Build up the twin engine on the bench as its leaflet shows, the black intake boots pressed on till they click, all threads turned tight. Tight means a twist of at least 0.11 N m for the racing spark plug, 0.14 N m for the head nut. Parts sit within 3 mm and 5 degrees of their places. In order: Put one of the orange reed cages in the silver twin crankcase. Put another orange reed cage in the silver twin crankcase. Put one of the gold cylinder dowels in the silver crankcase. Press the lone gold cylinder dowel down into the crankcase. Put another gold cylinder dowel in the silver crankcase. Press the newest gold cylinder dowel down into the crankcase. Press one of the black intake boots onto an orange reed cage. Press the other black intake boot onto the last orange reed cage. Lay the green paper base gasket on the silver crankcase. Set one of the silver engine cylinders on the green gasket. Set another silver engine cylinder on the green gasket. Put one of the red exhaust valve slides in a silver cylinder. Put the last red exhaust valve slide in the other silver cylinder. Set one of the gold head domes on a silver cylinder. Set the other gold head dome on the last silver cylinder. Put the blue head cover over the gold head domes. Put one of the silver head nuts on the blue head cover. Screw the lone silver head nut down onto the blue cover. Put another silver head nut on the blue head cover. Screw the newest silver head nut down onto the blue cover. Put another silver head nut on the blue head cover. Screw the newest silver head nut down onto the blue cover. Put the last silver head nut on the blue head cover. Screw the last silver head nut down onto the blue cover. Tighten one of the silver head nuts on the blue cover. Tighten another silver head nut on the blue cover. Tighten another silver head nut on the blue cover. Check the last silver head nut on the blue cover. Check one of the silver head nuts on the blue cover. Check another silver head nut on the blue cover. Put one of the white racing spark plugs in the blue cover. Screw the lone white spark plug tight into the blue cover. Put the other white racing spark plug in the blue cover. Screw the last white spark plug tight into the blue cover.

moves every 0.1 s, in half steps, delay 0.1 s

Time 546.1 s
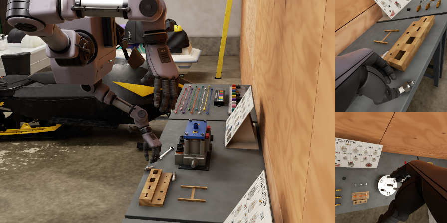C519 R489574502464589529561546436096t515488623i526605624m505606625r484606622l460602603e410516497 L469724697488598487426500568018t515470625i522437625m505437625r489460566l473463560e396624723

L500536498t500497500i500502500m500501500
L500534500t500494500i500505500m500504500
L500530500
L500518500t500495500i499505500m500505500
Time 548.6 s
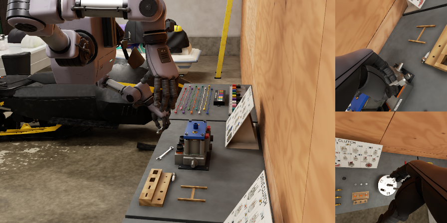C519 R489574502464589529561546436096t515488623i526605624m505606625r484606622l460602603e410516497 L487681709511597520414499551007t515464624i521442625m505441625r488457556l472460551e389608736

L590482555560478471500
L595498557568478473500
L597506559574478472500
L599512557576480474500
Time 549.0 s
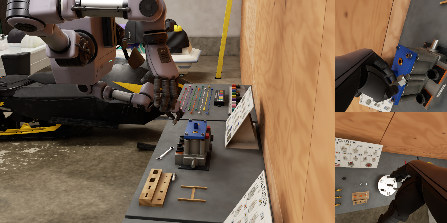C519 R489574502465589529561546436096t515488623i526605624m505606625r484606622l460602603e410516497 L506674722523577560407500536007t515464624i521442625m505441625r488457556l472460551e395626717

L597514557579480478500
L590518551575482482500
L573522543565486485500
L548528528547490490500
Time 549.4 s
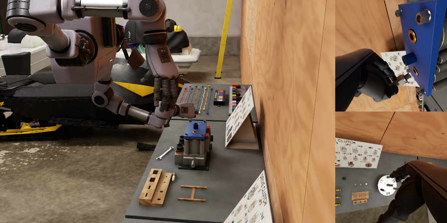C519 R489574501465589529561546436096t515488623i526605624m505606625r484606622l460602603e410516497 L526675735520529593402500521007t515464624i521442625m505441625r488457556l472460551e416638706

L529532516534494493500
L510522503
L502508502504500500500
hold
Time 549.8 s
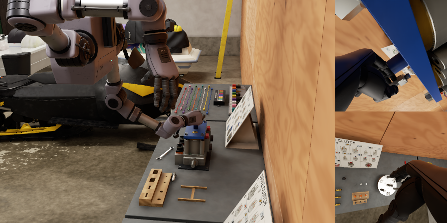C519 R489574501464589529561546436096t515488623i526605624m505606625r484606622l460602603e410516497 L533679739516503599401500516007t515464624i521442625m505441625r488457556l472460551e430640704

hold
L500500500
hold
hold
L500502502496502504500
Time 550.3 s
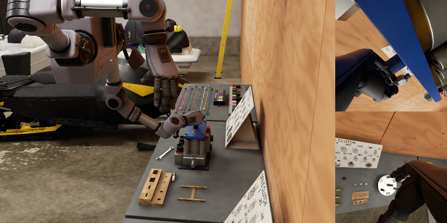C519 R489574502464589529561546436096t515488623i526605624m505606625r484606622l460602603e410516497 L533680740516503599401500516007t515464624i521442625m505441625r488457556l472460551e430640704

L500502502490506507500
L500502504485508509500
L502504506483510509500
L502504506485508509500
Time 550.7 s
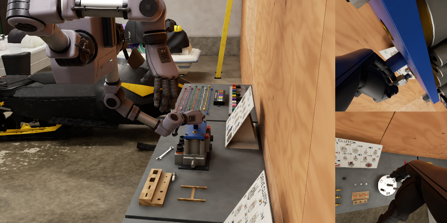C519 R489574502464589529561546436096t515488623i526605624m505606625r484606622l460602603e410516497 L533680740520512597402496521007t515464624i521442625m505441625r488457556l472460551e428640706

L502502504488506507500
L500504500492504505500
L500506500
L502506502
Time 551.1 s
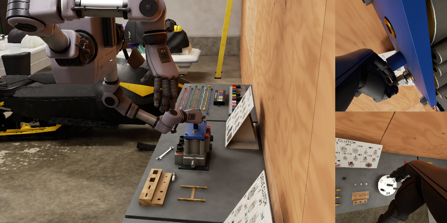C519 R489574502464589529561546436096t515488623i526605624m505606625r484606622l460602603e410516497 L534682741523520595403494525007t515464624i521442625m505441625r488457556l472460551e425639708

L502504504502500498500
L498504500508500493500
L496504494515500489500
L495506492517500487500
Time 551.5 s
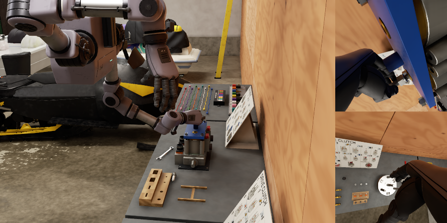C519 R489574502464589529561546436096t515488623i526605624m505606625r484606622l460602603e410516497 L534682741524516596403496525007t515464624i521442625m505441625r488457556l472460551e426639709

L495508492517500487500
L496506496511500491500
L498506498t501487496m500506497
hold
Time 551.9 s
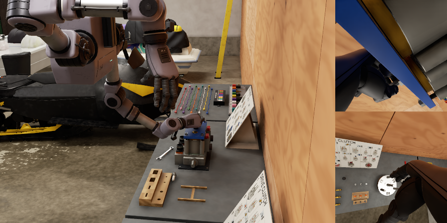C519 R489574501464589529561546436096t515488623i526605624m505606625r484606622l460602603e410516497 L533683740525504597403501525007t515464624i521442625m505441625r488457556l472460551e428640707

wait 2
Lt501494499i500504499m500503499
Lt501500500i500501500m500501500
Lt500501500i500499500m500499500
hold
Lt500501500i500499500m500499500
Li500499500m500499500
Lt500505500i501495500m500495500
Lt500508500i501490499m500490500r500502505l500501504
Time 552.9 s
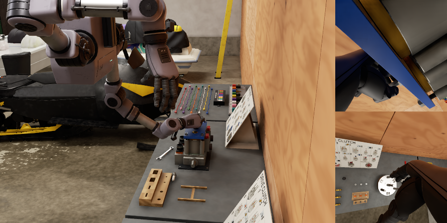C519 R489574502464589529561546436096t515488623i526605624m505606625r484606622l460602603e410516497 L533684740525504597403501525011t514466624i522439626m505440625r488457556l472460551e428640707

Lt500509500r500501505
Lm500495500r500500506l500501504
Lr500501505l500501504
Lt501502500i500500501r500501505l500501504
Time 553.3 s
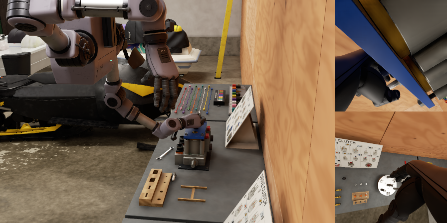C519 R489574502464589529561546436096t515488623i526605624m505606625r484606622l460602603e410516497 L533684740525504597403501525029t514475624i523430625m505430625r488459561l473461555e428640707

hold
Ll500501502
hold
Ll500500501
L500500500494500500500
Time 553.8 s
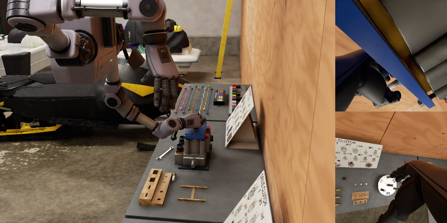C519 R489574502464589529561546436096t515488623i526605624m505606625r484606622l460602603e410516497 L533684740525504597403501525031t515476624i523430626m505430625r489460566l473463559e428640707

L500496500484500503500
L500494502477500508500
L500492502469500508500
L500492504461500509500
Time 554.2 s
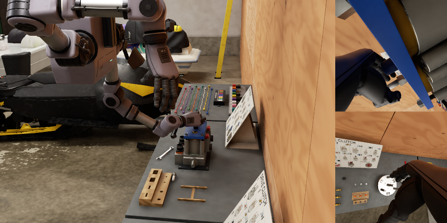C519 R489574502464589529561546436096t515488623i526605624m505606625r484606622l460602603e410516497 L533683740524515596403501524031t515476624i523430626m505430625r489460566l473462560e426639708

L500490504455500511500
L500490506447500514500
L503488508439500515500
L503490508435500517500
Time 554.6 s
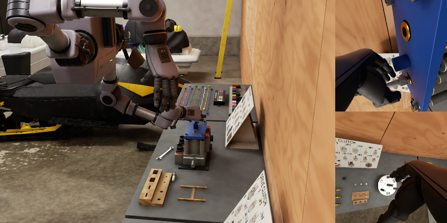C519 R489574501464589529561546436096t515488623i526605624m505606625r484606622l460602603e410516497 L533683740522547585403501524031t515476624i523430626m505430625r489460566l473462560e422637712

L503492508433500517500
L503494508431500517500
L501496510433500519500
L501496508435500517500
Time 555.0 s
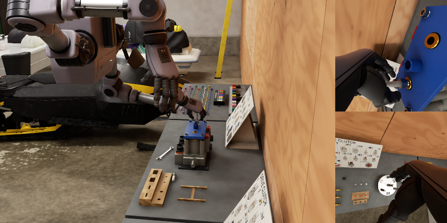C519 R489574502465589529561546436096t515488623i526605624m505606625r484606622l460602603e410516497 L533682741514584553403501525031t515476624i523430626m505430625r489460566l473462560e424629729

L503496508437500517500
L501498510447500514500
L503498508457500511500
L500500504473498508500
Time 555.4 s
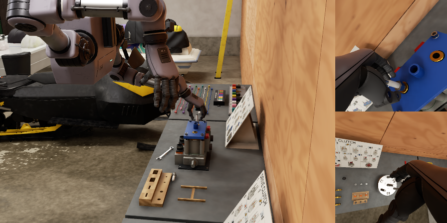C519 R489574502465589529561546436096t515488623i526605624m505606625r484606622l460602603e410516497 L533682741504599513403500526031t515476624i523430626m505430625r489460566l473462560e430613748

L500500502488498503500
hold
hold
L500500500
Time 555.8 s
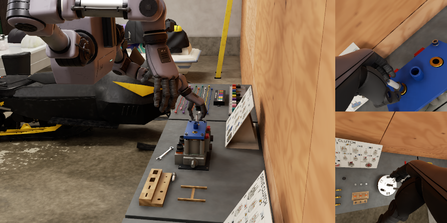C519 R489574502464589529561546436096t515488623i526605624m505606625r484606622l460602603e410516497 L533682742500600500403500525031t515476624i523430626m505430625r489460566l473462560e432609752

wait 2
L500504500500492500500
L500508500498482500500
L500512498498472500500
L500514500500464500500
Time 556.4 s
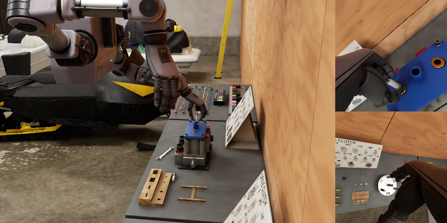C519 R489574502464589529561546436096t515488623i526605624m505606625r484606622l460602603e410516497 L533683742500600500402500519031t515476624i523430626m505430625r489460566l473462560e431610750

L500516500502460500500
L502516500502462500500t500498500i500503500m500501500
L502514498500468500500t500495500i499507500m500505500
L500510498500476500500
